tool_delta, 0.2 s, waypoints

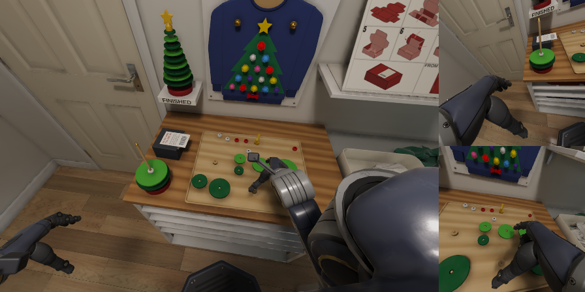R 146 540 319, -30 93 20, 55 1 83, 83, tips 21 -19 120, 21 114 120, 7 44 68, -10 41 60, -22 40 55. L -364 489 100, 24 97 9, 37 0 -93, 96, tips 15 12 123, 21 -106 124, 4 -106 125, -13 -107 122, -28 -104 102. Base. Head -22 50. Camera 656, 0 77 64, 100 0 0

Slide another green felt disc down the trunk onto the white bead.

R457517488494499516499t500500500i500500500m500500500r500500500l501500500 L500500500
